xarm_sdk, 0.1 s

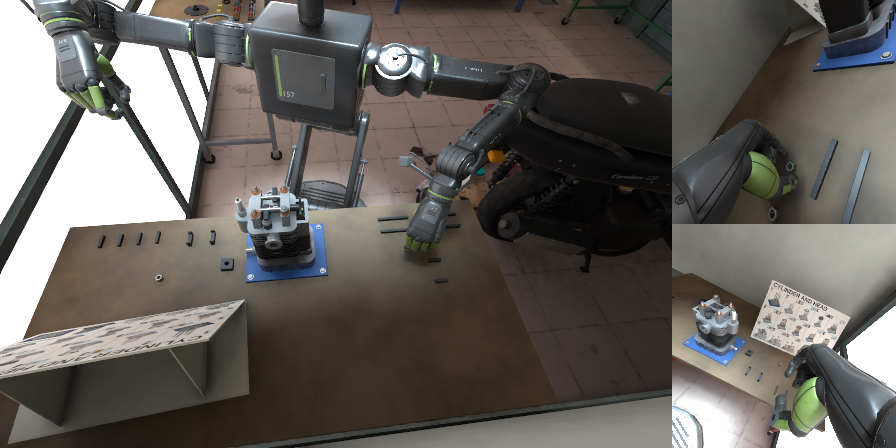R 406 -268 1095, -9 24 -97, 94 35 0, 15, tips 17 26 107, 17 68 108, 7 43 74, -10 40 66, -21 39 59. L 385 359 822, 0 1 -100, -97 24 0, 14, tips 15 -26 124, 15 -67 125, 7 -44 74, -10 -41 66, -21 -39 60. Base. Camera 822 246 1498, -54 -10 -83, -24 97 3
right.set_servo_cartesian([405.9, -268.2, 1095.0, 179.9, -14.7, 110.7])
right.set_gripper_position(135)
right.move_thumb(16.8, 25.6, 106.5)
right.move_index(17.1, 68.2, 107.9)
right.move_middle(6.7, 43.5, 74.0)
right.move_ring(-9.9, 40.3, 65.8)
right.move_little(-21.1, 39.0, 59.5)
left.set_servo_cartesian([385.4, 359.4, 822.4, 179.7, 0.6, -104.2])
left.set_gripper_position(126)
left.move_thumb(15.3, -26.1, 124.3)
left.move_index(15.1, -67.1, 125.4)
left.move_middle(6.7, -43.6, 74.0)
left.move_ring(-9.6, -40.6, 66.0)
left.move_little(-21.3, -38.6, 59.7)
base.move(0.0, 0.0, 0.0)

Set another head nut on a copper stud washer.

right.set_servo_cartesian([405.7, -268.1, 1095.1, 179.9, -14.7, 110.7])
right.set_gripper_position(139)
right.move_thumb(16.7, 25.4, 106.5)
right.move_index(17.1, 68.3, 107.8)
right.move_middle(6.7, 43.5, 74.1)
right.move_ring(-9.9, 40.5, 65.5)
right.move_little(-21.6, 39.0, 59.8)
left.set_servo_cartesian([385.5, 359.6, 817.7, 179.8, 0.6, -104.2])
left.set_gripper_position(127)
left.move_thumb(15.5, -26.0, 124.3)
left.move_index(15.0, -67.3, 125.4)
left.move_middle(6.6, -43.1, 73.2)
left.move_ring(-9.7, -40.2, 65.4)
left.move_little(-21.1, -38.6, 59.8)
